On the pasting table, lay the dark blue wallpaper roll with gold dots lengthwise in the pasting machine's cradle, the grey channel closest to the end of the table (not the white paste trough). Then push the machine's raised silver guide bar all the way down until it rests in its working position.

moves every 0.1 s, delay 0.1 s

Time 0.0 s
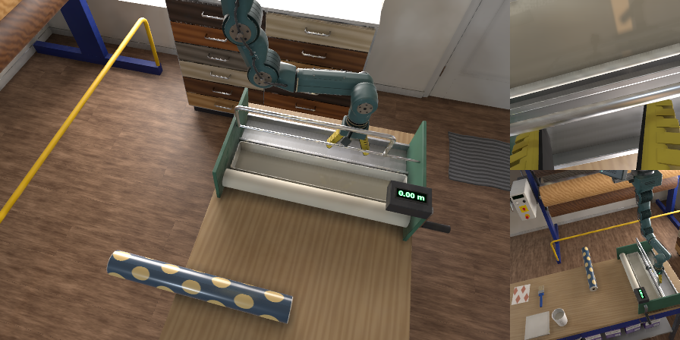C557 R577742434500600500403500525092e506675456

hold
R504496504
R510490510500499500500
R516480515500497500500
R517469518500495501500
R511459516501493502500
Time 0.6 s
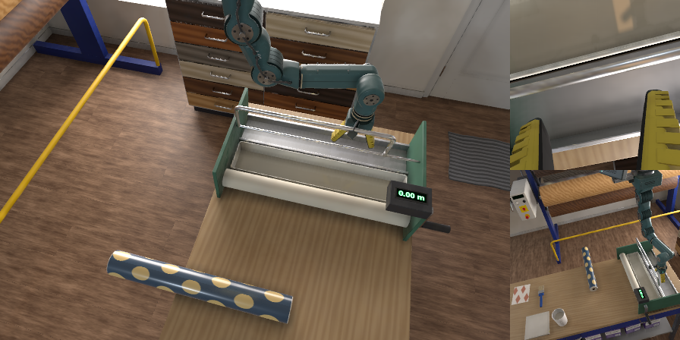C557 R582736439500600500402500522092e509675457

R502451509501490503500
R496457503501491503500
R495470500500494502500
R495480498500495502500
R496482498500496502500
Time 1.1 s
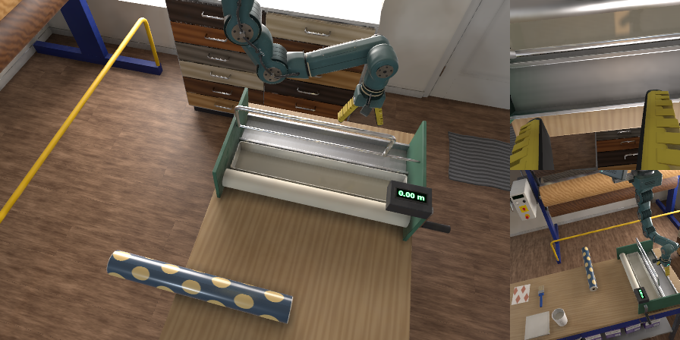C557 R582715442497600500400497508092e512673458

R497482498500496501500
R496483499500496501500
R494479495501495502500
R493474491501493502500
R490470488500492502500
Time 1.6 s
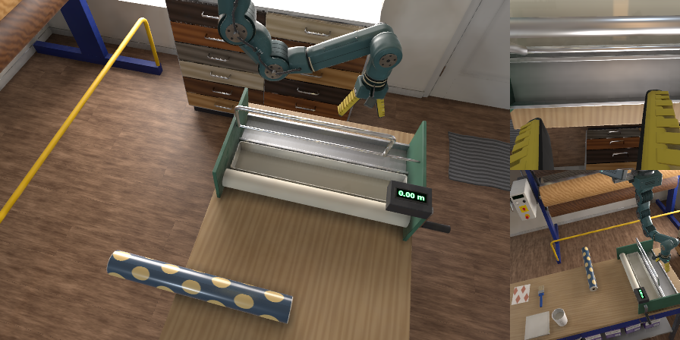C557 R580705440495600500400495499092e513670457

R490470483499491502500
R488471470499490502500
R484475460500488502500
R478483455500488502500
R472492455499488502500
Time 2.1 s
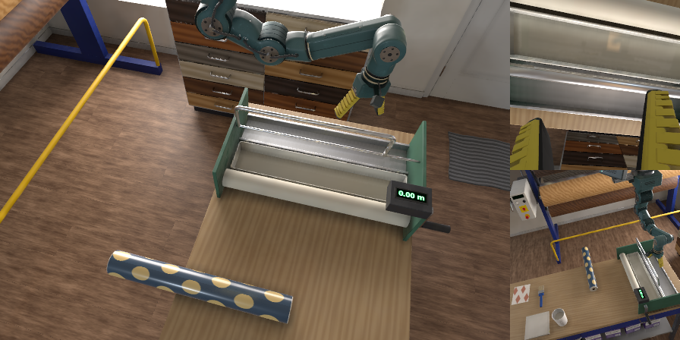C557 R572691425491600499403491480092e511653454

R466498457498488503500
R463502460498488503500
R461505463499488503500
R459508465498488502500
R458510466498488502500
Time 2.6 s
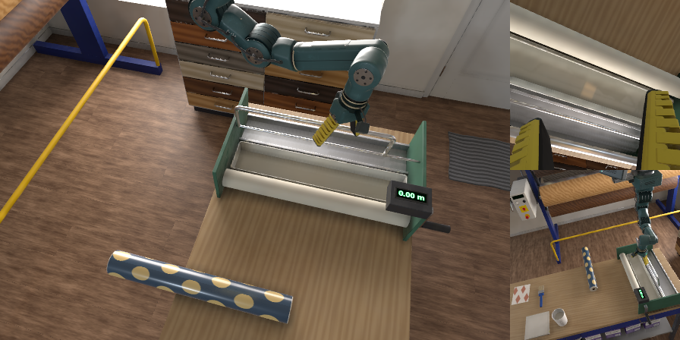C557 R553691403488599495410487458092e504652451

R457512467498489503500
R458512467498489502500
R458511467497488502500
R458511467497488502500
R458511467497489502500
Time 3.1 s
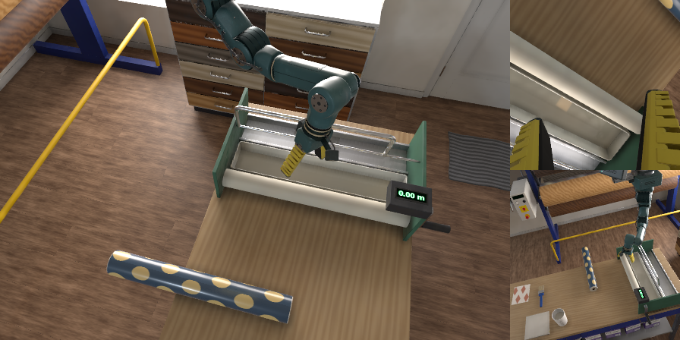C557 R530697385486599490422483440092e497654451

R457511467497489502500
R458511467497488502500
R458511466497488502500
R458511466497489502500
R458511466496489502500
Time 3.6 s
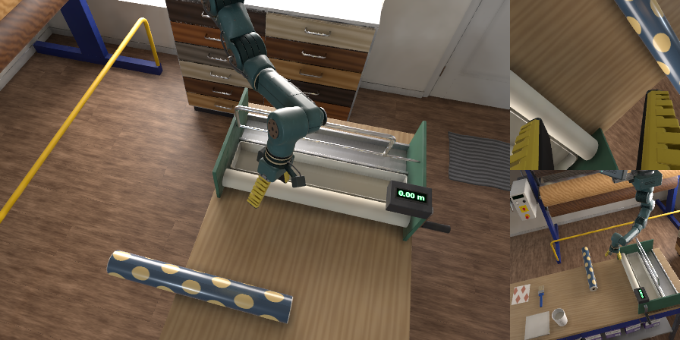C557 R507704368486598484437479425092e494656448

R458511466496489502500
R457510466497488502500
R458510466497488502500
R458511466496489501500
R458512466496489501500
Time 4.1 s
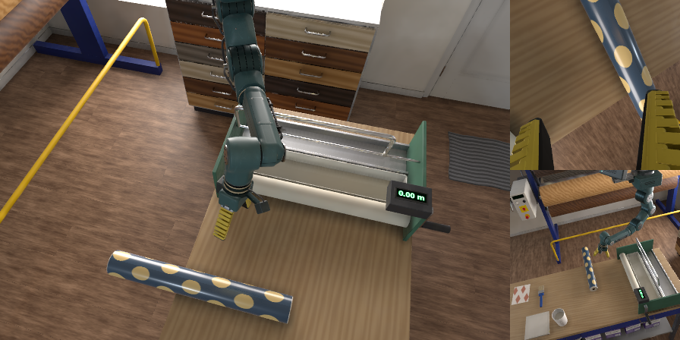C557 R484710350488597478455475414092e493656438

R459514466496489501500
R463518467497489501500
R468521470497491501500
R476521475497493501500
R485520483497495501500
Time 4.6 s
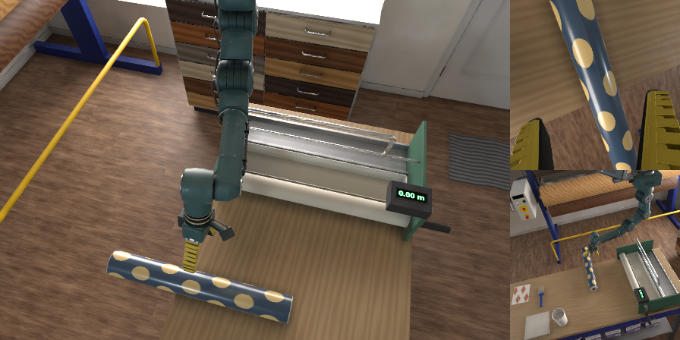C557 R464720333492596473472471408092e488655422

R494515489
R499507495
hold
hold
hold
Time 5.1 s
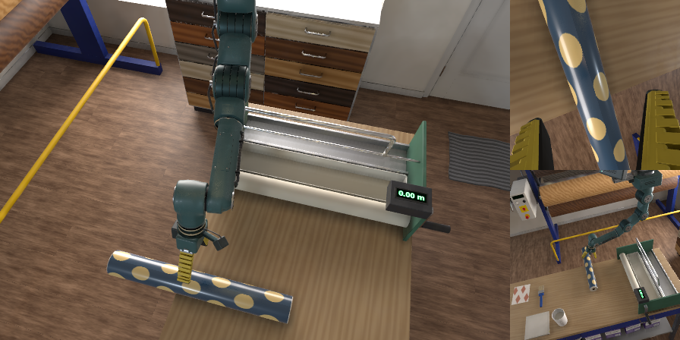C557 R461725330492595470475469408092e486654417

R500500499500499500500
R500502499
R500508500e500502499
R500516500e500506499
R500516500e500509499
R500510500e500509501
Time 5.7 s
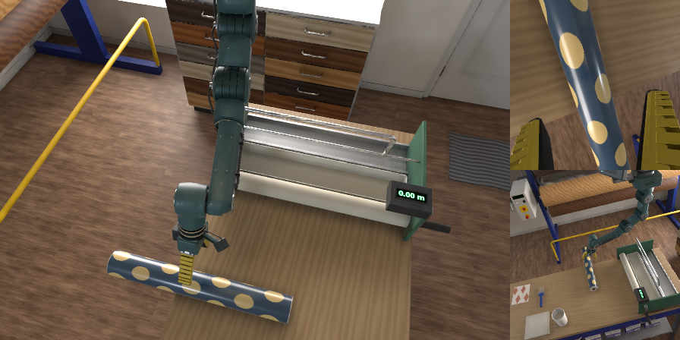C557 R461729330493595470476469408092e486656416

R500507500e500508501
R500508500e500508501
R500508500e500508501
R500507500e500508501
R500508500e500508501
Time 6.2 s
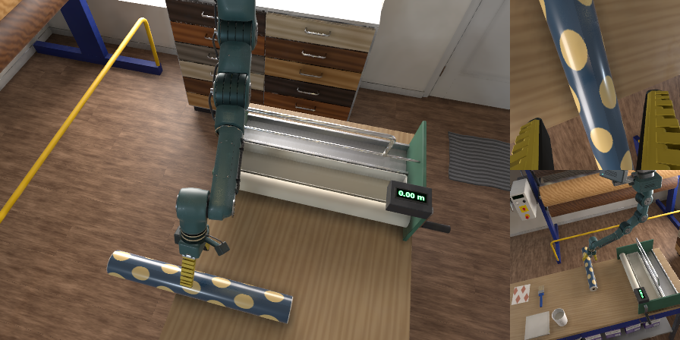C557 R461734330493595470476469408092e486660417

R500508500e500508501
R500508500e500508501
R500508500e500508501
R500508500e500508501
R500505500e500507501
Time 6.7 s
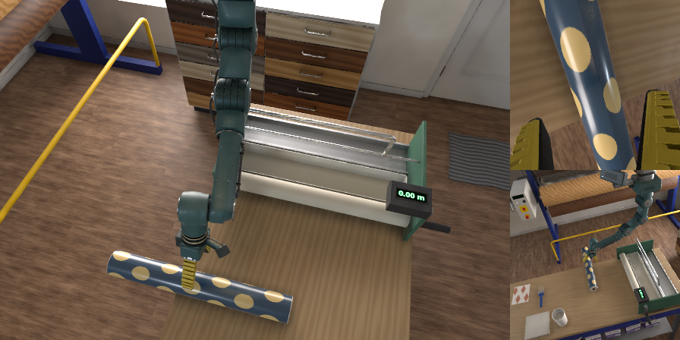C557 R461738330493595470476469408092e486665417

Re501506501
Re500504501
hold
hold
R500508497e500505497
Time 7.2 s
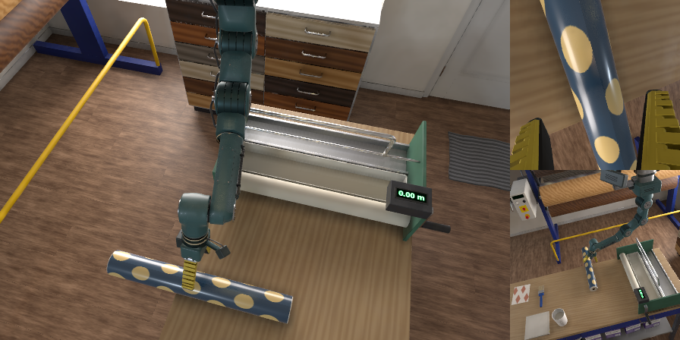C557 R461739330493595470476469408092e486667417

R499517494
R498524491
R497526488
R498528490
R498525493
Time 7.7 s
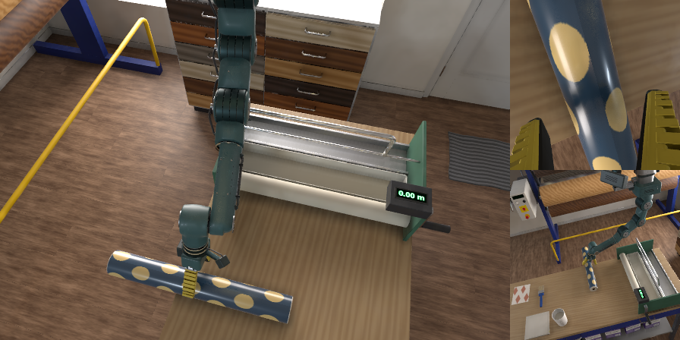C557 R460749326493595471476470408092e485668410

R499519494
R499515496
R499508497
hold
R500500500
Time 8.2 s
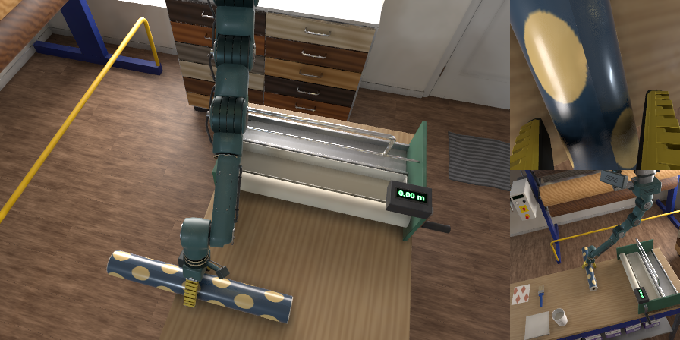C557 R460758323493595471476470408092e484665401

hold
R500500500500500500460
R500500499500500500460
R500500500500500500460
R500500500500500500460
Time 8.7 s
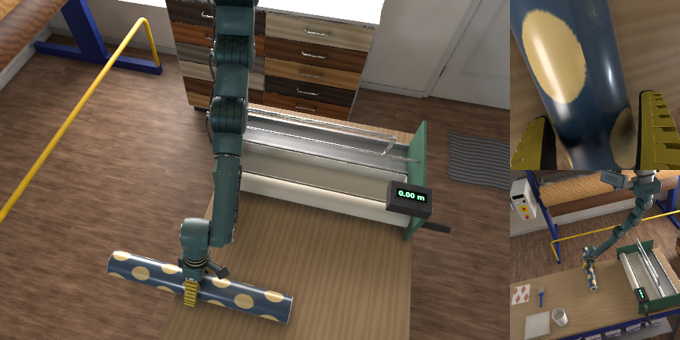C557 R460758323493595470476469408079e484665401

R500500500500500500490
R500500500500500500490
R500499501500500500490
hold
hold
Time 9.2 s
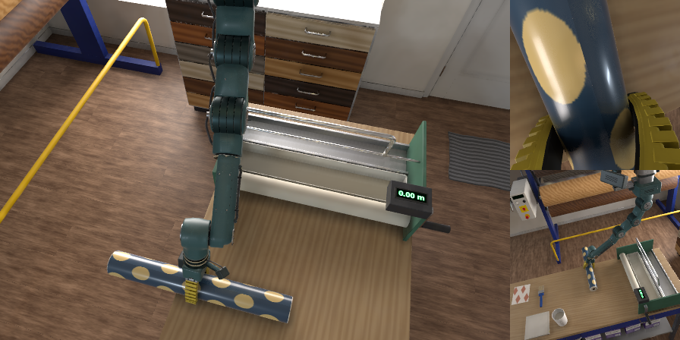C557 R460758323492595470476469408067e484665401

hold
hold
hold
R500497500e500496499
R500491500e500490499
R500481499e501484501
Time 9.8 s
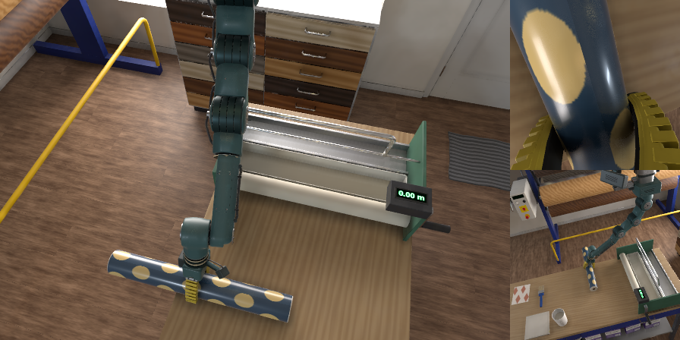C557 R460758324493595471476470408067e484665401

R500471496e501480503
R500468497e501478505
R500473499e500478502
R500481499e500478498
R500489498e500486495
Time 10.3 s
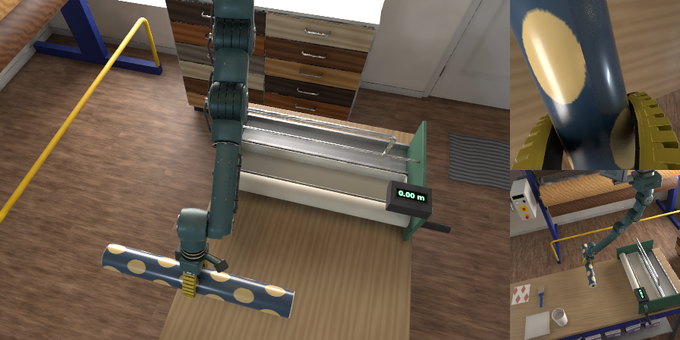C557 R460745324492595470476469408067e484654402

Re500496498
hold
hold
hold
R507491502
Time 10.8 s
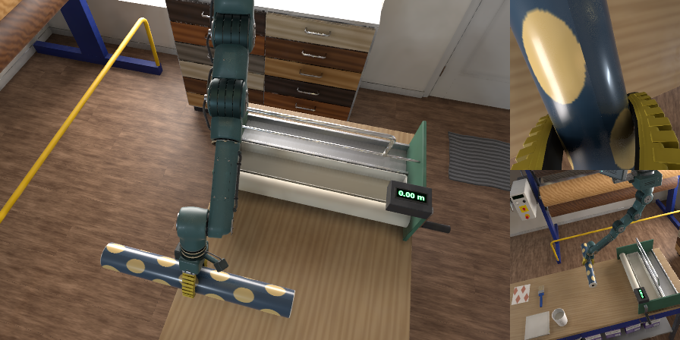C557 R460744323492595470476469408067e484651402

R516484507501500500500
R526477512502500499500
R532472514503500499500
R537468517503499499500
R539466518503499499500
